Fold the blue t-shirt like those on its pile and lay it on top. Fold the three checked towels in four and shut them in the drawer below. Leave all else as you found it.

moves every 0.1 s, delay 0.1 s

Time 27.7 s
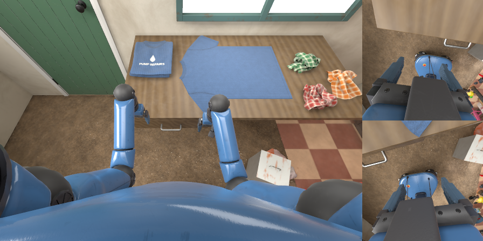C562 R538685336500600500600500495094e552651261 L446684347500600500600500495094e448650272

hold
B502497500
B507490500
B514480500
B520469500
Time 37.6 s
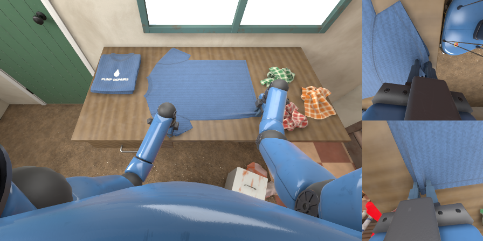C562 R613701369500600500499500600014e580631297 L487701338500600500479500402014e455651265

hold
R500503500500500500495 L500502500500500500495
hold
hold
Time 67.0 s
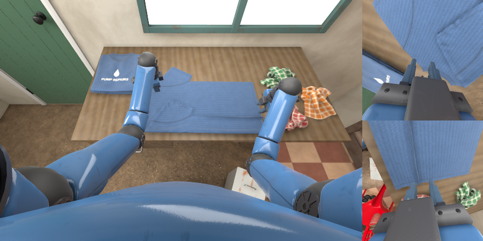C562 R602673365501597524490476597034e572642283 L467671395501597525522524406034e455634304

R482486526502498499500 L491491501501497499500
R490492515 L495495501
hold
hold
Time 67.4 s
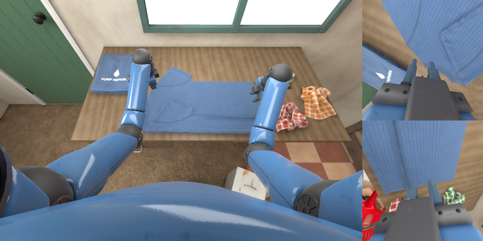C562 R596668374502597526488475596031e571640288 L464668396502597526526525407031e454634304

hold
hold
hold
hold
B502500499
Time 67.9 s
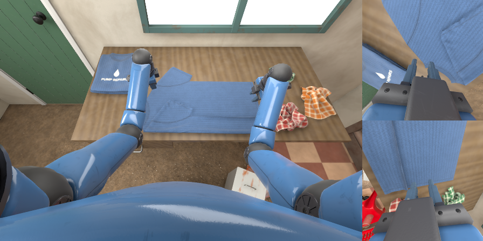C562 R596668374502597526488474596031e571640288 L464668396502597526526525407031e454634304

B507501497
R500500500 B512503494
B516504492
B519505490
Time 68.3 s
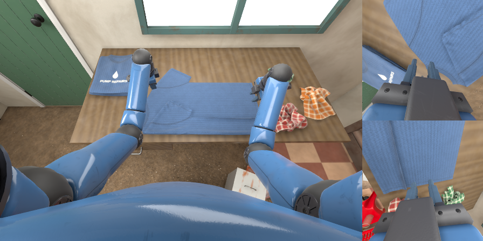C562 R596668374502597526488474596031e570640289 L464668396501597526526525407031e454634305

B523505489
B526506487
B528506485
B530507484
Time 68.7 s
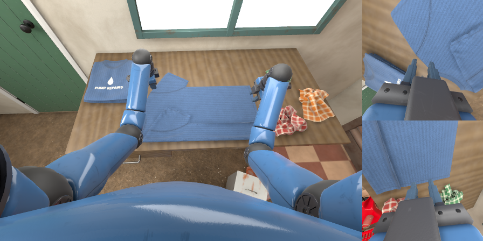C562 R596668374502597526488474596031e571640288 L464668396502597526526525407031e454634305

B532507484
B533507484
B533507483
B532507483
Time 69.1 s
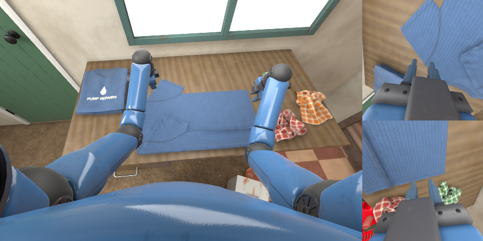C562 R596668374502597526488474596031e571640288 L464668396502597526526525407031e454634304

B531507484
B529507485
B526506487
B523505488
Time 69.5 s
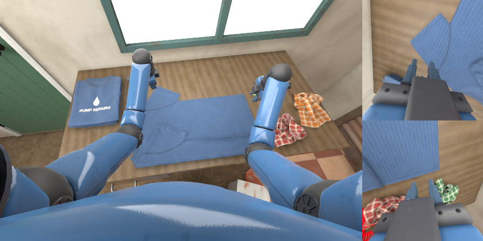C562 R596668374502597526488475596031e571640288 L464668396501597526526525407031e454634304

B520504490
B517504491
B513503493
B508502496
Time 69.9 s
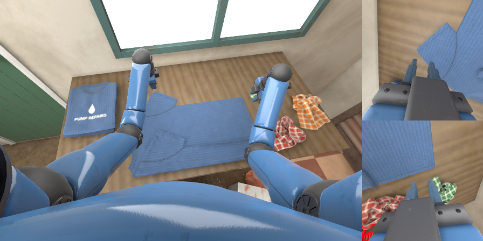C562 R596668374502597526488475596031e571640288 L464668396501597526526524407031e454634304

B503501499
L500498498
hold
hold
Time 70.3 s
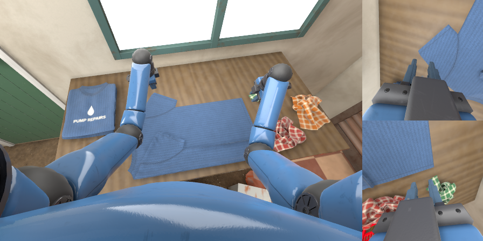C562 R596668374502597526488474596031e571640288 L464668396502597526526525407031e454634305

hold
hold
R500501500 L500502500
R500506500e500507500 L500506500e500507500
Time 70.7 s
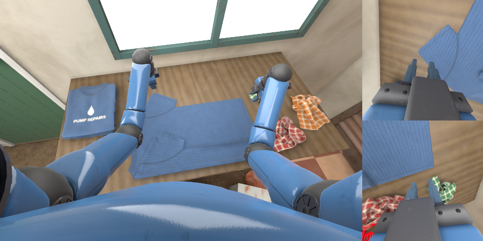C562 R596668374502597526488475596031e571640288 L464668396501597526526525407031e454634304

R500514499e500515500 L500513499e500515500
R500521499e500520500 L500521499e500520500
R500525500e499521499 L500526500e500521499
R500524501e500521499 L500524501e500521499
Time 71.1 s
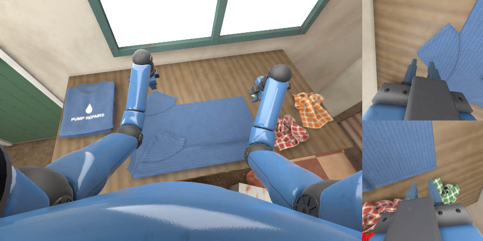C562 R596670374502597526488474596031e570640288 L464670396501597526526525407031e454634304

R500520500e500521500 L500520500e500520500
R500519500e500520500 L500519500e500520500
R500519499e500520500 L500519499e500520500
R500514499e500519502 L500514500e500519501
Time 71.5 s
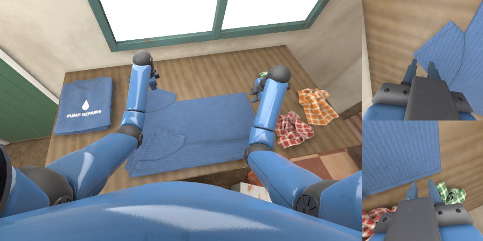C562 R596670374502597526488474596031e570640288 L464670396502597526526525407031e454634304

R500506500e501513502 L500506500e500513502
hold
hold
hold
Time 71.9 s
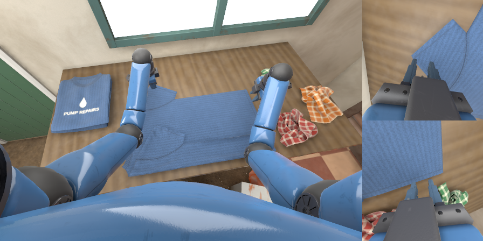C562 R596668374502597526488474596031e571640288 L464668396502597526526525407031e454634304

hold
R498504507498500500500 L498504503498499500500
R497507516496499500500 L497507506496498500500
R496508522494499500500 L497508508494498500500
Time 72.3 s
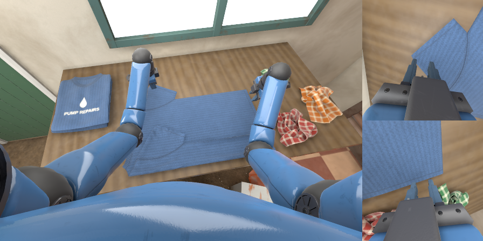C562 R595669378501597523487477597031e571638292 L463669397501597523528522406031e454632307

R495509523493499500500 L497509509493498500500
R495510523493499500500 L496510509493498500500
R496510521492499500500 L496511508492497500500
R496510517492498501500 L497511506492497500500
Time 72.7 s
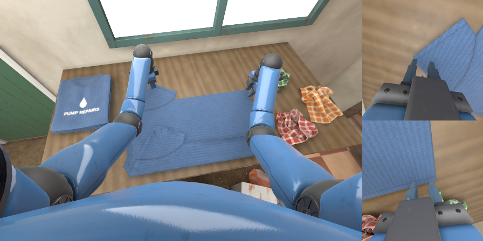C562 R593674387501599511486489598031e572628304 L462674401500599512531511406031e454624315

R497510514492498501500 L498511504492497500500
R499511508493499500500 L499511501493497500500
R499510502495499500500 L499510500494498500500
R499509499497499500500 L499509499
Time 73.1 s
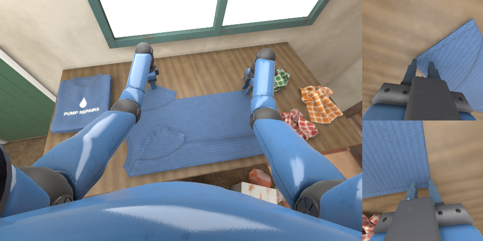C562 R592679391500600501484499599031e573618313 L461679402500600500535500406031e454616322

R500508499 L500507499
R500507500 L500506499
R500505500 L500505500
R500503499 L500504500
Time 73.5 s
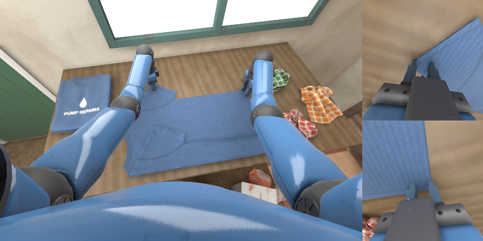C562 R592681392500600500483500599031e573617314 L461681402500600500535500406031e454615323

hold
hold
hold
R500503500500500500493 L500503500500499500492
hold
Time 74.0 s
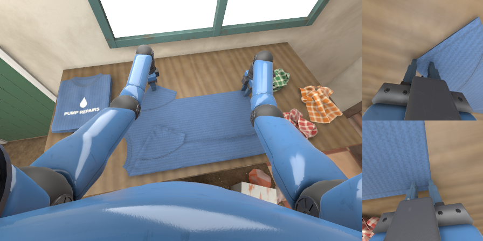C562 R592681392500600500483500599031e573617315 L461681402500600500535500406031e454615323

hold
R500503500500500500504
hold
hold
